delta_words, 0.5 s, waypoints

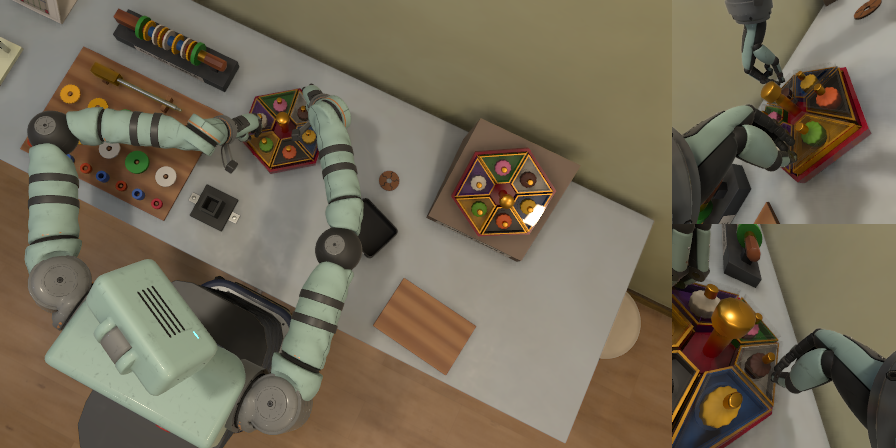R -32 1216 480, 0 100 0, -30 0 95, 0, tips 12 33 103, 14 45 104, 6 37 61. L -176 1215 409, 1 100 0, -71 1 -70, 6, tips 10 -30 104, 17 -48 105, 3 -49 105. Base. Camera 1279, 2 99 16, 100 -2 0

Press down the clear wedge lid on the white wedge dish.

R down 5 away 1 tipaway 0 open 4t500493502i498506502m500500502 L left 4 down 7 away 2 tipleft 1 close 6t503493498i500504498m500502499 B500500500
